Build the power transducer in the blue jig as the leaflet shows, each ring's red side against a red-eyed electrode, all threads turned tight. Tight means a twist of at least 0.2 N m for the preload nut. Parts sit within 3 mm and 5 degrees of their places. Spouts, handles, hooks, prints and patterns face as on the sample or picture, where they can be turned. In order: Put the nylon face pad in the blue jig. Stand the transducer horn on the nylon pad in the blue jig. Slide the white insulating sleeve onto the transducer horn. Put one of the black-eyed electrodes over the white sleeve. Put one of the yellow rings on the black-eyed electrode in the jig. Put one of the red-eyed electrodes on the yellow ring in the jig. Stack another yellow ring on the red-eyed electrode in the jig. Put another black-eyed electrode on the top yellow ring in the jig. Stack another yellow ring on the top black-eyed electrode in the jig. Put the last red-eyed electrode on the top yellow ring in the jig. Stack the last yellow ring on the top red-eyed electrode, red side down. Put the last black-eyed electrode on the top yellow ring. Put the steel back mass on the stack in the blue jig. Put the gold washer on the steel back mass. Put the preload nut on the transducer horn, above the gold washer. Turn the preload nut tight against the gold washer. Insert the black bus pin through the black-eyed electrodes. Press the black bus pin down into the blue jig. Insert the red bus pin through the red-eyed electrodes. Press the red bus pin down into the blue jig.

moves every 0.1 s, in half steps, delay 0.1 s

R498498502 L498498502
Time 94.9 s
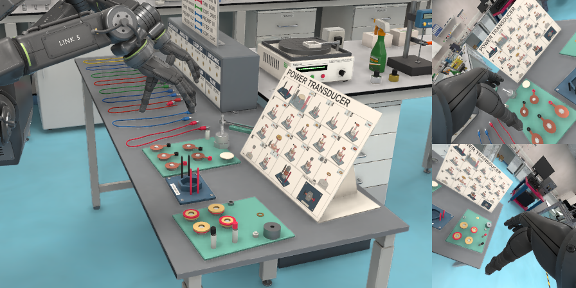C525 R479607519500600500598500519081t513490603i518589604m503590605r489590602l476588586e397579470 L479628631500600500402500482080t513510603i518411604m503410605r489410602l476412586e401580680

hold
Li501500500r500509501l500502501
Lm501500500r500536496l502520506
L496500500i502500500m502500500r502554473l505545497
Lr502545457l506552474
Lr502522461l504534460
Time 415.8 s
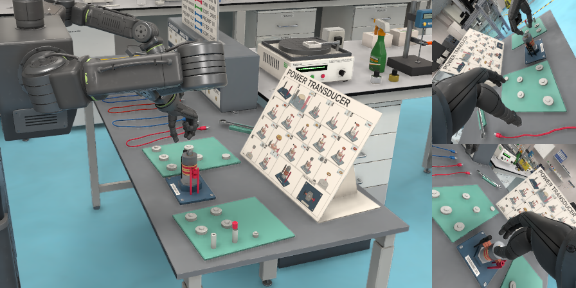C525 R483654588500600500577500563024t512521605i520558605m505557605r491534555l482533550e496581509 L467647656500600500420500560076t513505605i520417605m505416605r492466556l483467550e379590689

R577492342500516500500e444514311
R578498336500516500500e424522309
R578506334500516500500e406534318
R578516336500518500500e393556332
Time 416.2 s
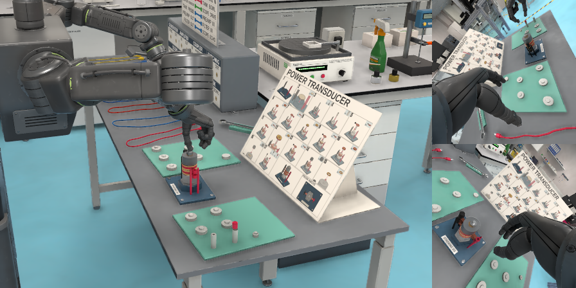C525 R495651565500600500582500557024t512521605i520558605m505557605r491534555l482533550e489582481 L467647656500600500420500560076t513505605i520417605m505416605r492466556l483467550e379591689

R578540334500518500500e386568355
R578566336498518500500e391572380
R572584345498516500500e405560414
R564588362498514500500
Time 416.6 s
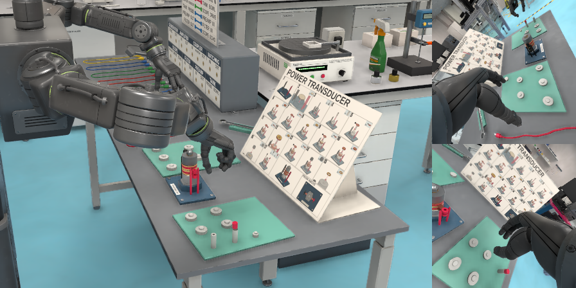C525 R507656541500600501587500550024t512521605i520558605m505557605r491534555l482533550e473591457 L467647656500600500420500560076t513505605i520417605m505416605r492466556l483467550e379591689

R546572395498510500500
R528550430
R513528464498504498500
hold
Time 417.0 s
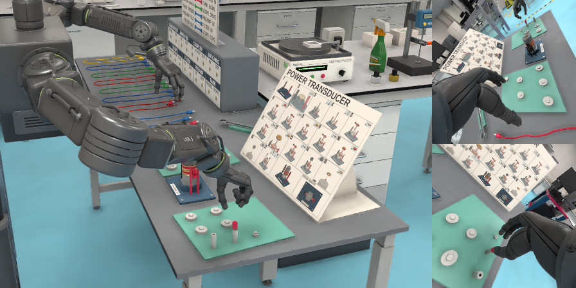C525 R516668523499600500590500544024t512521605i520558605m505557605r491534555l482533550e463596449 L467647656500600500420500560076t513505605i520417605m505416605r492466556l483467550e379591689

hold
hold
hold
hold
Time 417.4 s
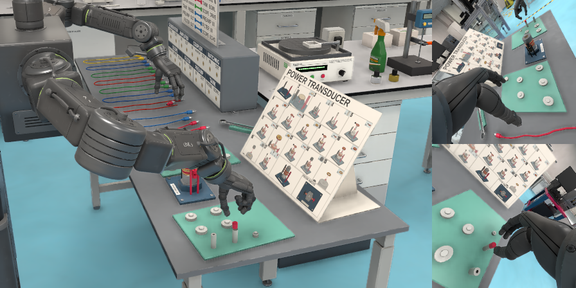C525 R517669521500600500590500543024t512521605i520558605m505557605r491534555l482533550e462597449 L467647656500600500420500560076t513505605i520417605m505416605r492466556l483467550e379591689

R498498500
hold
hold
hold
hold
R498498502
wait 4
R500502498
R500508498
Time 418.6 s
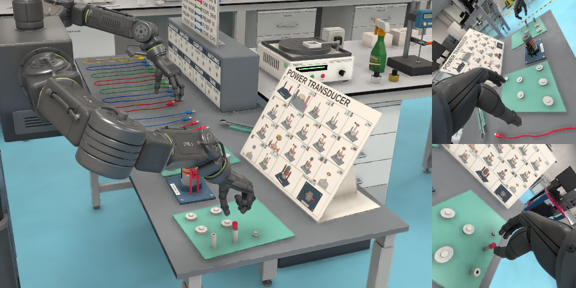C525 R517669521500600500590500543024t512521605i520558605m505557605r491534555l482533550e462597449 L467647656500600500420500560076t513505605i520417605m505416605r492466556l483467550e379591689

R500520498
R500530498
R498538498
R498540498
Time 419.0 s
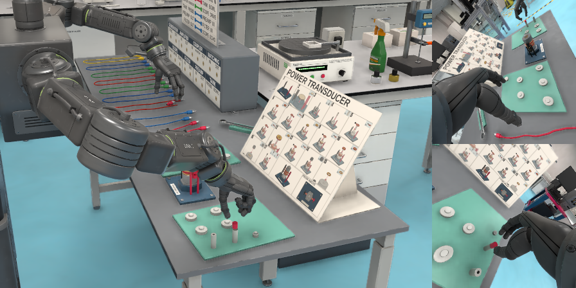C525 R517672521500600500590500543024t512521605i520558605m505557605r491534555l482533550e464597450 L467647656500600500420500560076t513505605i520417605m505416605r492466556l483467550e379591689

R498534500
R498524500
hold
hold
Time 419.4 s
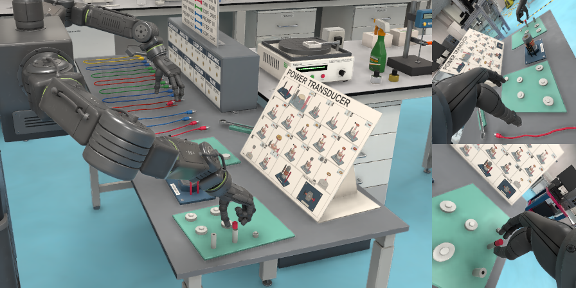C525 R517677521500600500590500543024t512521605i520558605m505557605r491534555l482533550e465598451 L467647656500600500420500560076t513505605i520417605m505416605r492466556l483467550e379591689

hold
hold
Rt500504500i500498500m500497500
Rt500506500i500495500m500495500
Rt500506500
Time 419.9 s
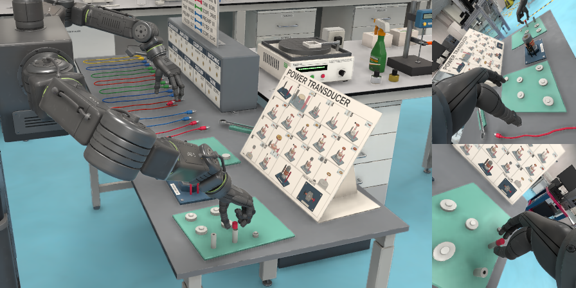C525 R517678521500600500590500543022t512522605i520557605m505556605r491534555l482533550e465598451 L467647656500600500420500560076t513505605i520417605m505416605r492466556l483467550e379591689

Rt500506500i500495500m500495500
Rt500505500i500495500m500495500
Rt500505500i500495500m500495500
Rt500505500i500495500m500495500
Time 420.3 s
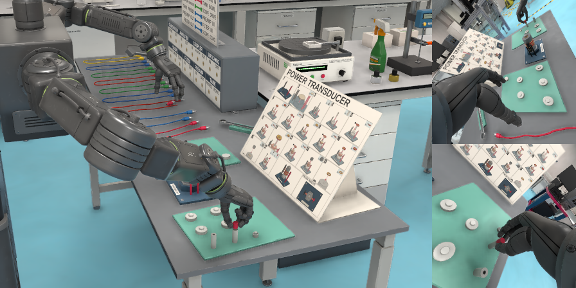C525 R517678521500600500590500543009t513529605i520550605m505550606r491534555l482533550e465598451 L467647656500600500420500560076t513505605i520417605m505416605r492466556l483467550e379591689

Rt500501500i500495500m500500499
Rt500503499i500497500m500498499
Rt501508497i500498499m500496498
Rt501513496i499497498m500494498r500500498l500500498
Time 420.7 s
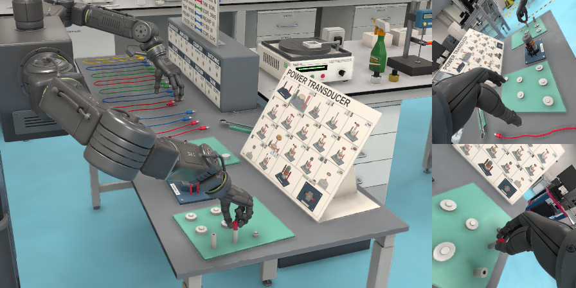C525 R517678521500600500590500543007t512529605i520547606m505549605r491534555l482533550e465598451 L467647656500600500420500560076t513505605i520417605m505416605r492466556l483467550e379591689

Rl501500498
R498498500t501511497i499496498r500500497
R498490500t500510497l501501498
R498476500r500500498
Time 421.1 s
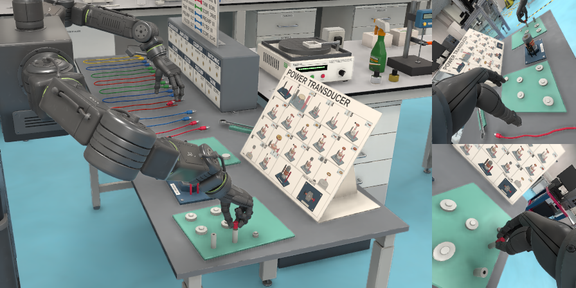C525 R517678521500600500590500543006t513531605i520548605m506549606r492534553l482533548e465598451 L467647656500600500420500560076t513505605i520417605m505416605r492466556l483467550e379591689

R498444500
R498412502r500500498l500500498
R495386505
R489376516
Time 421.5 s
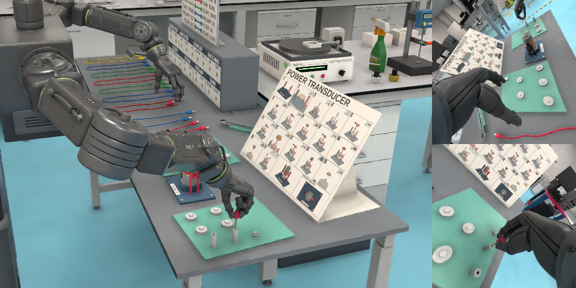C525 R517669521500600500590500543005t513531605i520548605m506549606r492534551l482534546e463597449 L468647656500600500420500560076t513505605i520417605m505416605r492466556l483467550e379591689

R478384540500500502500t501512496i499495498m499493497r500500498l500500498
R465402571500502502500t501513496
R450434604500504502500t501513495r500501498
R437464630500506500500m499493497l500501499
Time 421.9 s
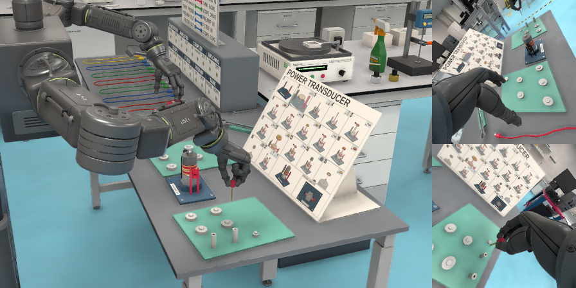C525 R514652527500600500591500542005t513531605i520548605m505549606r492534549l482534544e462595448 L467647656500600500420500560076t513505605i520417605m505416605r492466556l483467550e379591689

R430484645500508500500i499494498r500501499
R426494654500508500500r500501499e629474640
R424500656502508500500e624456666
R424508654502508500500e610436695
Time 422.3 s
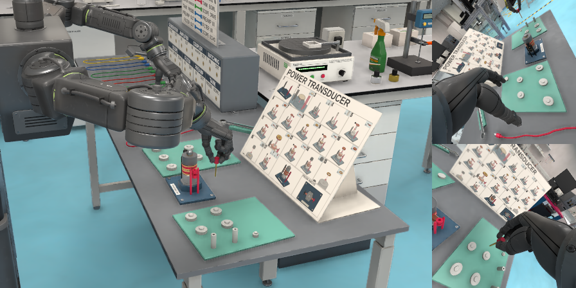C525 R504649549500600499592501539004t513531604i521548605m505549606r492535548l482535543e478591462 L468647656500600500420500560076t513505605i520417605m505416605r492466556l483467550e379591689

R429524641e583428704
R439538620500506498500e558434697
R456540587e532454657
R471534553e515472607
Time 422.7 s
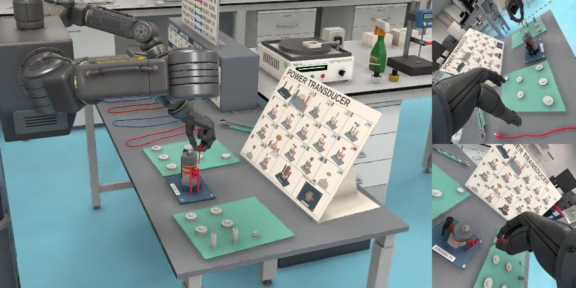C525 R494653571500600500593500536004t513531604i521548605m505549606r492535547l482535543e493581492 L467647656500600500420500560076t513505605i520417605m505416605r492466556l483467550e379591689

R485520525
R492510509t500510497i498495499r500501499l500501500
Rt500508498i498496499m500494498
hold
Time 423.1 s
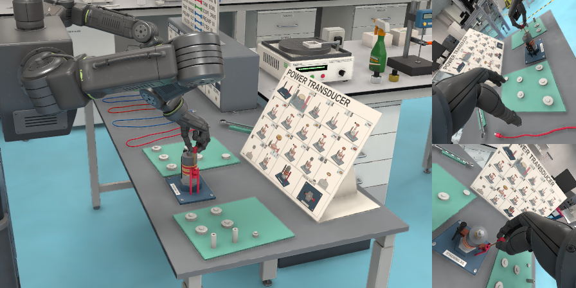C525 R491657576500600500594500535005t513531605i520548605m505549606r492536547l482535543e495578506 L467647656500600500420500560076t513505605i520417605m505416605r492466556l483467550e379591689

Rt500510497
hold
hold
hold
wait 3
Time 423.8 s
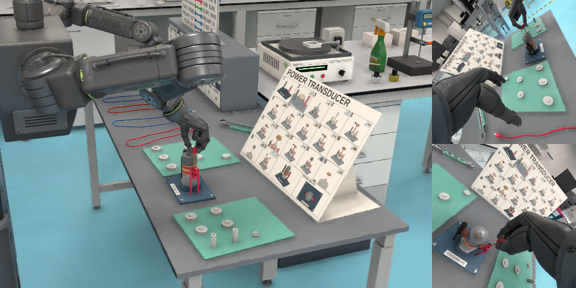C525 R491657576500600500594500535005t513530605i519548605m505548606r492536547l482536543e495578506 L467647656500600500420500560076t513505605i520417605m505416605r492466556l483467550e379591689

R501500496
hold
Rt499510497r500500501
R499498496
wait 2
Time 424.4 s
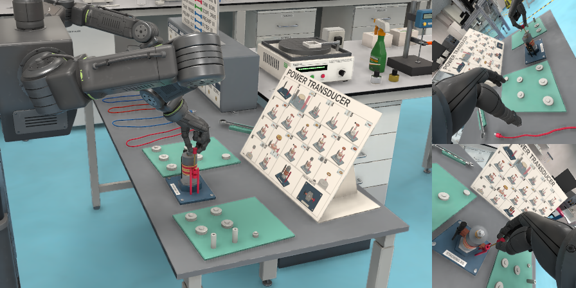C525 R491657576500600500594500535005t512530605i519548605m505549606r492536548l482536543e495578506 L467647656500600500420500560076t513505605i520417605m505416605r492466556l483467550e379591689

hold
R498500498500500498500e498492512
R496500499499500494500e501486516
R496502499e497482524
R496504497e498484520
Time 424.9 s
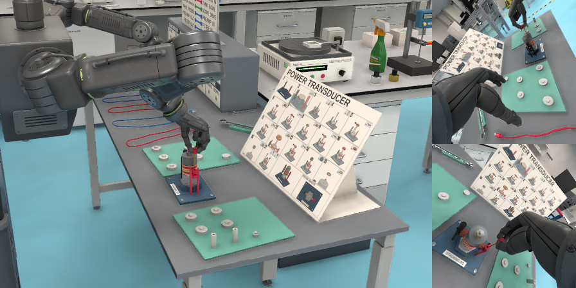C525 R491657576502600500594499535005t512530605i519548605m505549606r492536548l482536543e495576507 L467647656500600500420500560076t513505605i520417605m505416605r492466556l483467550e379591689

R498514498e498496518
R499524496
R499536496
R498544498
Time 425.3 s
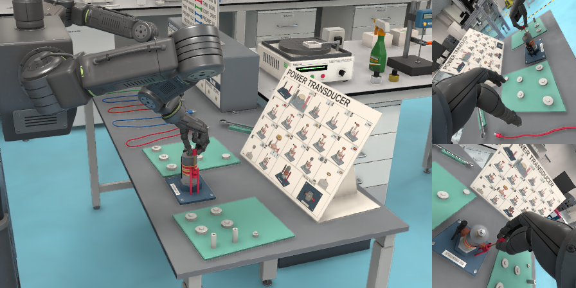C525 R491659576503600499594498535005t512530605i519548605m505549606r492536548l482536543e495577510 L467647656500600500420500560076t513505605i520417605m505416605r492466556l483467550e379591689

R498546498
R498544498
R498534498t499511496m500494496r499500499
R499524496t499513495i499495498m500493496
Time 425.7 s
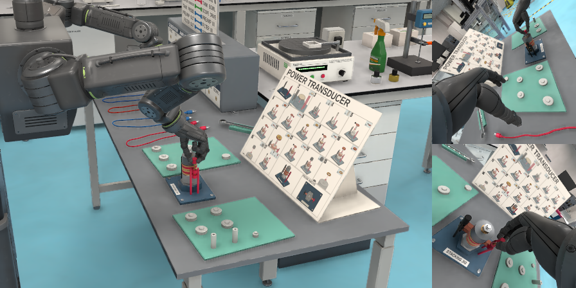C525 R491665576503600499594497535005t512530605i519548605m505548606r492536548l482536543e496581511 L467647656500600500420500560076t513505605i520417605m505416605r492466556l483467550e379591689

hold
hold
hold
hold
